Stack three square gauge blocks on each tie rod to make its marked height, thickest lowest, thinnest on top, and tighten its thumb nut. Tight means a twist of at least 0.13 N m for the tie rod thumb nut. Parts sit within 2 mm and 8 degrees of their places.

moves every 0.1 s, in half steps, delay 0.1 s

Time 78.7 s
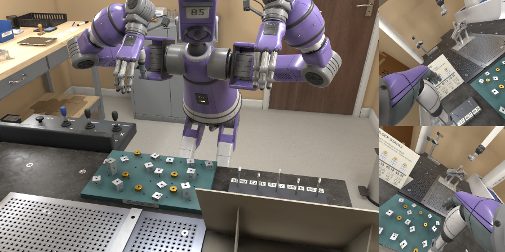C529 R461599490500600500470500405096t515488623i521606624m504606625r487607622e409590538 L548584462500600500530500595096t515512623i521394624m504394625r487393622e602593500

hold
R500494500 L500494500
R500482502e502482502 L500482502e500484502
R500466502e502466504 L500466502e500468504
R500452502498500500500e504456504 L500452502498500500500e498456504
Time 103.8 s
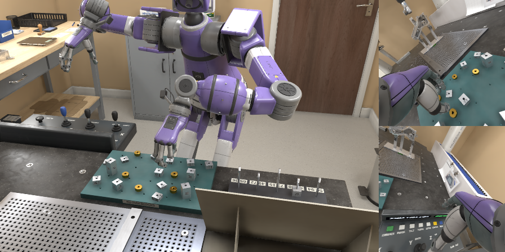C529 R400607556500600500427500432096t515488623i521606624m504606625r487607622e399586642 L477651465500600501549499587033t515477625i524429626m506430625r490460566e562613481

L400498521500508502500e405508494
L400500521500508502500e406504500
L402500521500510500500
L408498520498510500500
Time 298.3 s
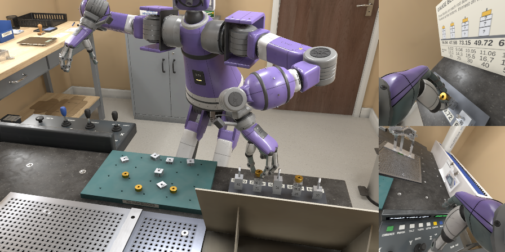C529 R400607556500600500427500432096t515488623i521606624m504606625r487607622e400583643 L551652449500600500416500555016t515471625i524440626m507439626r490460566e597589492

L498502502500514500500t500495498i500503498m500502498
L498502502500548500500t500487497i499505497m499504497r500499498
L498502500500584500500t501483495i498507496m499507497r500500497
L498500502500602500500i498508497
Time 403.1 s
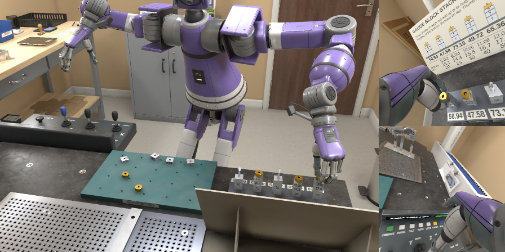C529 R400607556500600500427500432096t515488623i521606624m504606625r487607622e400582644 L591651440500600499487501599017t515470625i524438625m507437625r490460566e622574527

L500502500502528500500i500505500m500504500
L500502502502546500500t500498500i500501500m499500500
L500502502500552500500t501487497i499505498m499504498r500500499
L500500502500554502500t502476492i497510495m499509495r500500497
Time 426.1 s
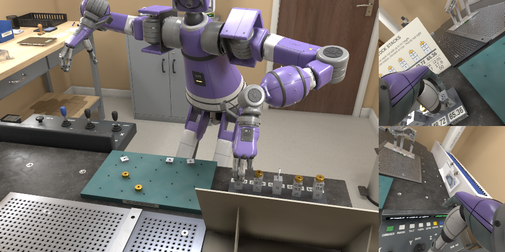C529 R400607556500600500427500432096t515488623i521606624m504606625r487607622e400583643 L537656452500600499520501598028t515474625i524431625m507431626r490458556e611592505

L493480504r500501507
L475476509i500499500r500501506
L457476517r500501505
L436486526502498500500
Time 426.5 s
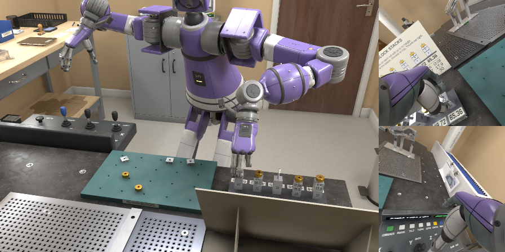C529 R400607556500600500427500432096t515488623i521606624m504606625r487607622e400583643 L533651454500600499520501598031t515476624i524430625m507430626r490460564e609594503

L418500536
L410510546500498500500
L409518550500498500500
L409522554500498500500e410552452
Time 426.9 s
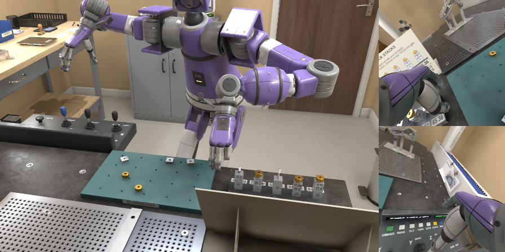C529 R400607556500600500427500432096t515488623i521606624m504606625r487607622e400583643 L516651462500600500518500598032t515476624i524430625m507430626r490460566e594605492

L412522558500498500500e407548459
L417520561500498500500e401550468
L424522563502498500500e401550478
L429522562502498500500e405544488
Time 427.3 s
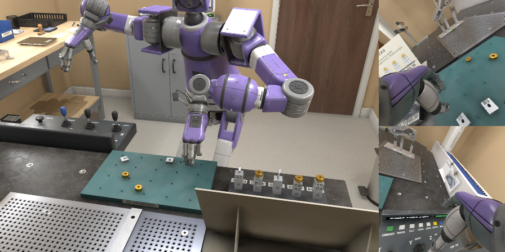C529 R400607556500600500427500432096t515488623i521606624m504606625r487607622e400584643 L497656476500600500517500599032t515476624i524430625m507430626r490460566e573616485

L438520556500498500500e415538496
L454520543e437530501
L471522529e460522504
L487518515
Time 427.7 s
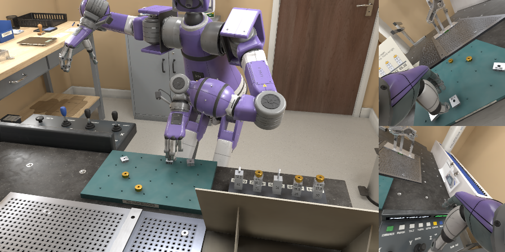C529 R400607556500600500427500432096t515488623i521606624m504606625r487607622e400584643 L485661486500600500515500599032t515476624i524430625m507430626r490460566e559623485

L493512508
L498506502
hold
hold
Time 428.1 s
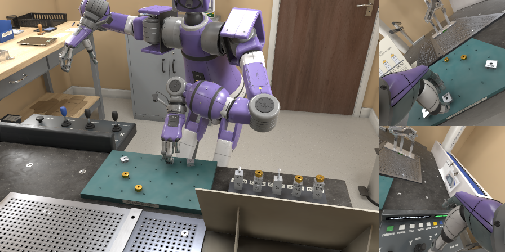C529 R400607556500600500427500432096t515488623i521606624m504606625r487607622e400584643 L484663488500600500516500599032t515476624i524430625m507430626r490460566e558624485

hold
hold
L500510500500498500500
L498520498
L498520500
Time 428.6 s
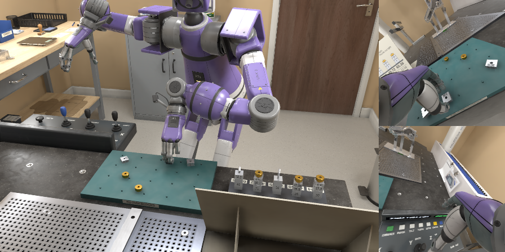C529 R400607556500600500427500432096t515488623i521606624m504606625r487607622e400584643 L484665488500600500515500599032t515476624i524430625m507430626r490460566e558625486

L500514500
hold
hold
L500500500
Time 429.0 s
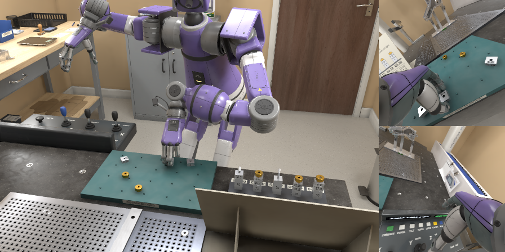C529 R400607556500600500427500432096t515488623i521606624m504606625r487607622e400584643 L484667488500600500515500599032t515476624i524430625m507430626r490460566e558626486

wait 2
L500502500t500495500i500505500m500506500
hold
Lt500495500m500506500
Lt500495500i500505500m500506500
Lt500500499i500505500m500501500
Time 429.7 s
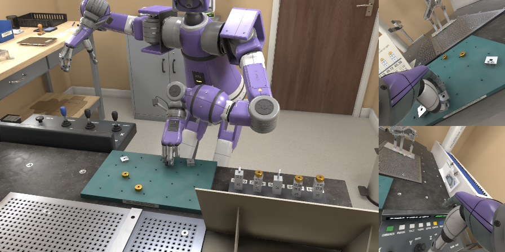C529 R400607556500600500427500432096t515488623i521606624m504606625r487607622e400584643 L484667488500600500515500599022t515472625i524435625m507436626r490460566e558626486

Li500502500m500500499
Lt500493498m500504498
Lt501486497i499502499m499506498r500499498
Lt502483496i499505498m499508497r500500497
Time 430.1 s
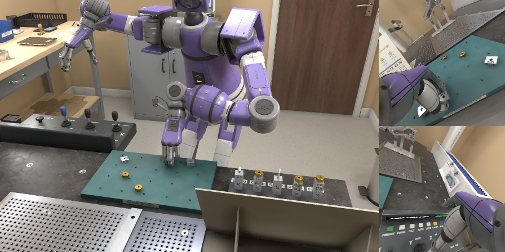C529 R400607556500600500427500432096t515488623i521606624m504606625r487607622e400584643 L484667488500600500515500599020t515472624i524436626m507436625r490460565e558626486

Li499506498
Li499507498m500508497r500500497
Lt501486496r500500497
hold
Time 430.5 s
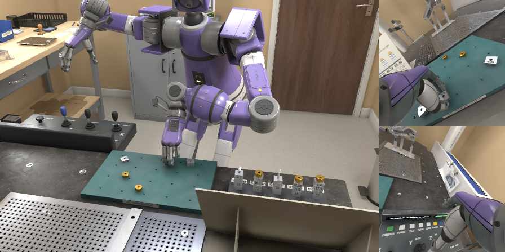C529 R400607556500600500427500432096t515488623i521606624m504606625r487607622e400584643 L484667488500600500515500599019t516471624i523436625m506437625r490460561e558626486

L503492497t500486496r500500497
L509480492
L522470477
L537466461r500499498
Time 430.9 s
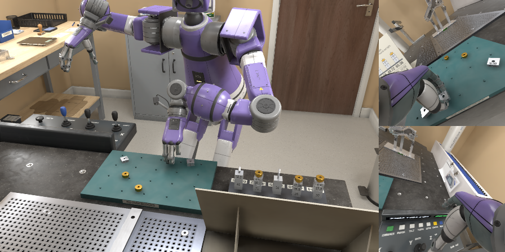C529 R400607556500600500427500432096t515488623i521606624m504606625r487607622e400584643 L486663485500600500515500599019t515471624i523436625m506436625r490460558e561623485

L555466449e569456495
L569466440500502498500e586446502
L575466439r500499499e592444511
L579466440
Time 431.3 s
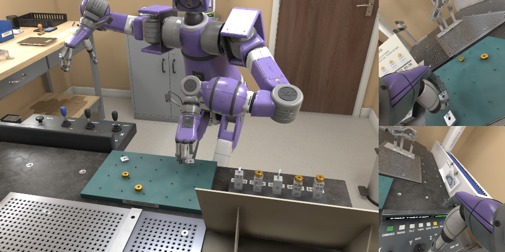C529 R400607556500600500427500432096t515488623i521606624m504606625r487607622e400583643 L500656473501600500516500599019t515471624i523436625m506436625r490459557e579613486

L580466444
L580466446500502500500r499499499
L583468449
L586466453
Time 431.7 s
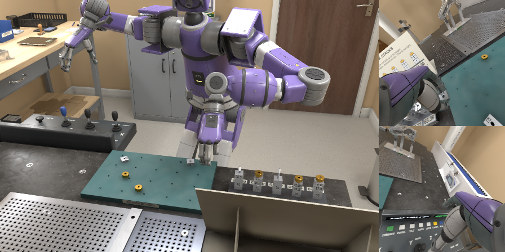C529 R400607556500600500427500432096t515488623i521606624m504606625r487607622e400583643 L518649461501600500517500599019t515471624i523436625m506436625r490457556e598601494

L579470460
L572474466
L556486476
L543496483
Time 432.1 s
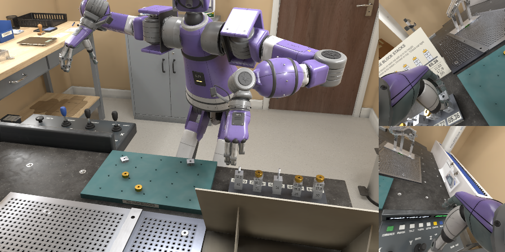C529 R400607556500600500427500432096t515488623i521606624m504606625r487607622e400583643 L533643453501600500517500599019t515471624i523436625m506436625r489457556e609592503

L525504491500502500500
L511508496
hold
hold
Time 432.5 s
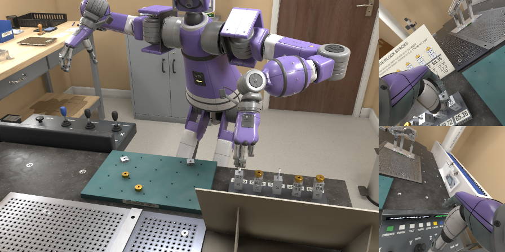C529 R400607556500600500427500432096t515488623i521606624m504606625r487607622e400583643 L537645452501600500518500598019t515471624i523436625m506436625r489457556e611590506

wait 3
L500502500
L498506500500504500500
L498510500
L500512500
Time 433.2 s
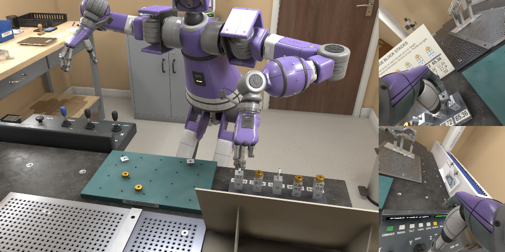C529 R400607556500600500427500432096t515488623i521606624m504606625r487607622e400583643 L537645452501600500519500598019t515471624i523436625m506436625r489457556e611591506

L500512500
L500512500
L500512500
L500510500
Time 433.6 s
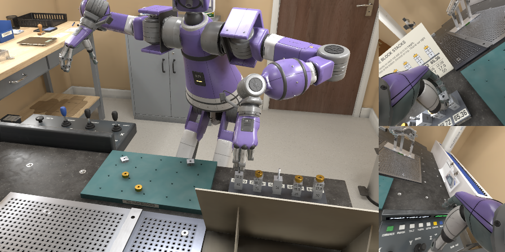C529 R400607556500600500427500432096t515488623i521606624m504606625r487607622e400583643 L537648452501600500519500598019t515471624i523436625m506436625r489457556e611591505

L500510500
L500510500
L500510500t501487497m499509497
L500512500
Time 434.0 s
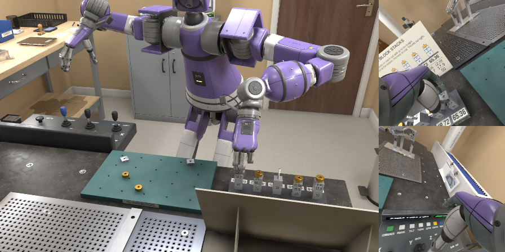C529 R400607556500600500427500432096t515488623i521606624m504606625r487607622e400583643 L537650452501600500519500598019t515471624i523436625m506437625r489457556e611592505

L500512500
L500510500
L500508502
L500500500
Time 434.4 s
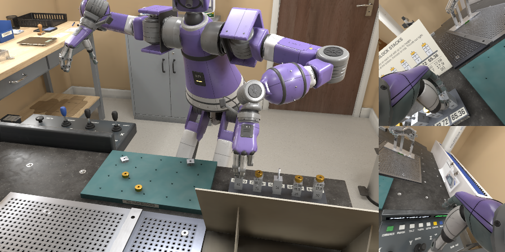C529 R400607556500600500427500432096t515488623i521606624m504606625r487607622e400583643 L537652452501600500519500598019t515471624i523437625m506437625r489457556e611592505

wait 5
L500500502t501488497i500505499m500506497
Lt500495499i500502500m500503499
Lt500501500i499500500m499500500
Lt500502500i500499500m500499500
L500500500t500502500i500498500m500499500
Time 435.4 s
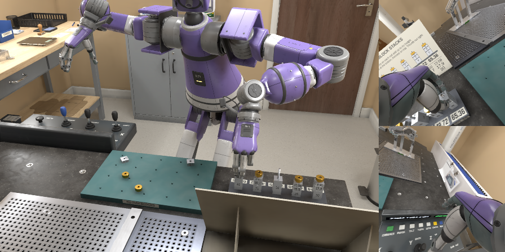C529 R400607556500600500427500432096t515488623i521606624m504606625r487607622e400583643 L537652452501600500519500598023t515473625i523435626m505435626r489457556e611592505

Lt500502500i500498500m500498500
Lt500504500i500496500m500495500r500500501
L498496500t500502500i500499500m500497500r500501502
L496488501r500502505
L490480500500502502500t500499500r500501505
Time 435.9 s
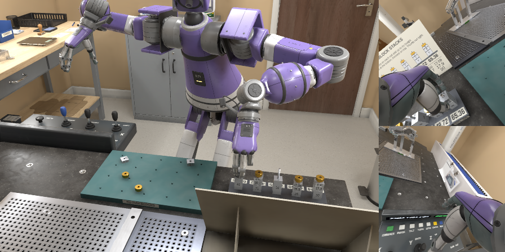C529 R400607556500600500427500432096t515488623i521606624m504606625r487607622e400583643 L536651452501600500519500598029t515476625i523432626m506432626r489458558e611592505

L475474499r501501506
L455478499500502500500t500499500m501500500r501501505
L430490499r501501504
L411502497500504500500
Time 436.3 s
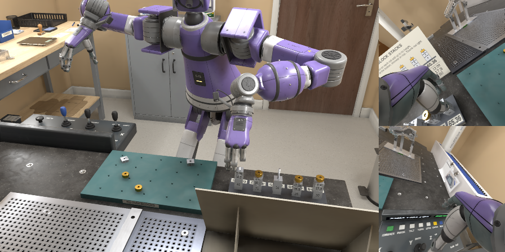C529 R400607556500600500427500432096t515488623i521606624m504606625r487607622e400583643 L527647452500600500521500598028t515475625i523433626m506432626r490460565e605597499

L401512497
L397518498498504500500r500500501
L396522500498506500500e408542454
L398522500e408532461
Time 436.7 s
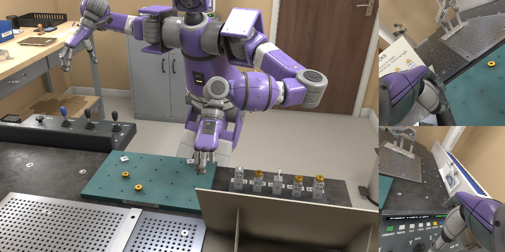C529 R400607556500600500427500432096t515488623i521606624m504606625r487607622e400583643 L504650452500600500524500597027t515475625i523433626m507432626r490460566e586608487

L397520498500504500500
L398522499500506500500
L396522500i500499500
L402522499498504500500
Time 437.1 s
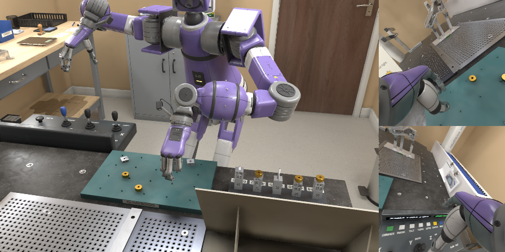C529 R400607556500600500427500432096t515488623i521606624m504606625r487607622e400583643 L482655452500600501527499596028t515475625i523433626m507432626r490460566e564614482

L408522499498504502500
L422520498498504502500e430508499
L444520498
L465520499
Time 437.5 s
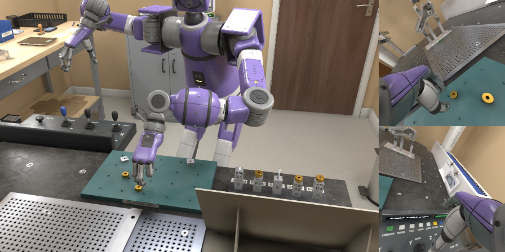C529 R400607556500600500427500432096t515488623i521606624m504606625r487607622e400583643 L464659451500600500530500595028t515475625i523432626m507432626r490460566e548617481

L484518499500502500500
L494512499
L498506500
hold
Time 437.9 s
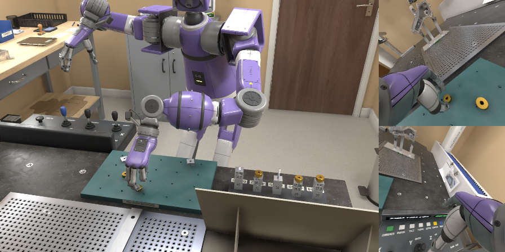C529 R400607556500600500427500432096t515488623i521606624m504606625r487607622e400583643 L462662451500600500531500595028t515475625i523432626m507432626r490460566e546618482

hold
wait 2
L500510500
L500520498500498500500
L500522500
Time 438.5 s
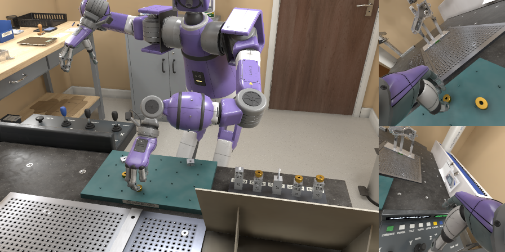C529 R400607556500600500427500432096t515488623i521606624m504606625r487607622e400583643 L462664451500600500530500595028t515475625i523432626m507432626r490460566e545619483

L500516500
hold
hold
hold
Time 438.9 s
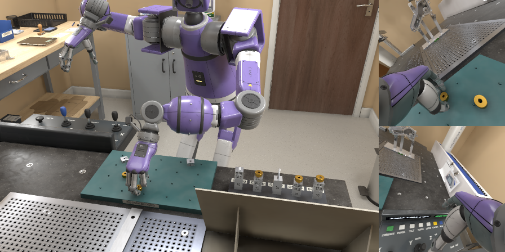C529 R400607556500600500427500432096t515488623i521606624m504606625r487607622e400583643 L462666451500600500530500595028t515475625i523432626m507432626r490460566e545620483

L500502500
hold
L500500500
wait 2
Lt500494500i500506500m500506500
L500502500
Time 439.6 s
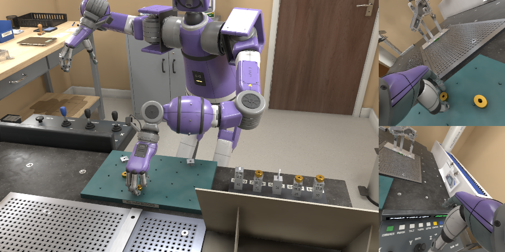C529 R400607556500600500427500432096t515488623i521606624m504606625r487607622e400583643 L462667451500600500530500595028t515475625i523432626m507432626r490460566e545620483

Lt500494500i500506500m500506500
Lt500495500i500506500m500506500
Lt500500499i500501500m500506500
Lt500497499i500503499m500502499
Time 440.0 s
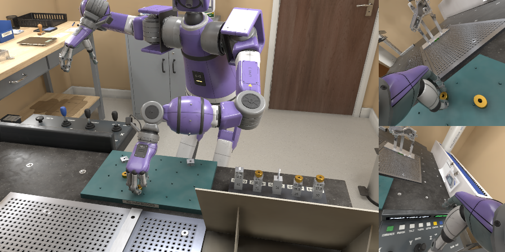C529 R400607556500600500427500432096t515488623i521606624m504606625r487607622e400583643 L462667451500600500530500595016t515470625i524438626m507439626r490460566e545620483

Lt501491497i500504498m500503497r500500499
Lt501486496i499506498m499503497r500500497
Lt501487497
Lr500500497
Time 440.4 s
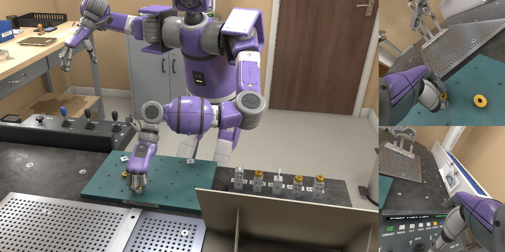C529 R400607556500600500427500432096t515488623i521606624m504606625r487607622e400583643 L462667451500600500530500595015t515469624i524439626m506440625r490460564e545620483

Lt501489497m500505498r500500497
Li499507498
Lr500500497
L504492499500498500500r500500497
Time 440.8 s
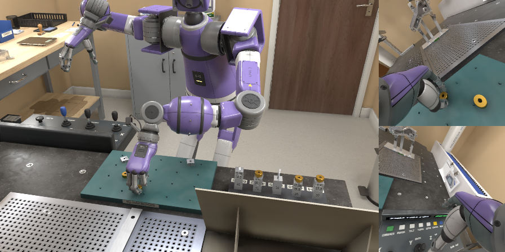C529 R400607556500600500427500432096t515488623i521606624m504606625r487607622e400583643 L462667451500600500530500595014t515468624i524438626m506440625r491460561e545620483

L510482500500492500500t501488497
L531472500500480500500r500499498
L551468501500466500500r499499498
L574466502500452500500t501487496i499508497m500506498e532490495
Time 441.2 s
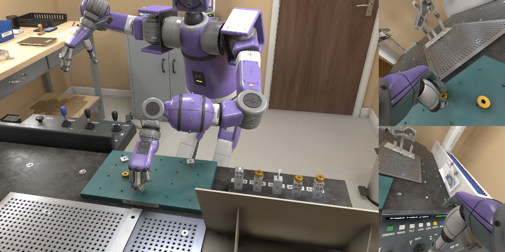C529 R400607556500600500427500432096t515488623i521606624m504606625r487607622e400583643 L467662451500600500519500598014t515468624i524438626m506440625r490459558e548619483

L589468503500442500500t501485495i499509497r500499499e534492497
L600468501502434500500e535496499
L602470500502432498500r500498499e533496499
L597468502502434498500t502486496e538454486
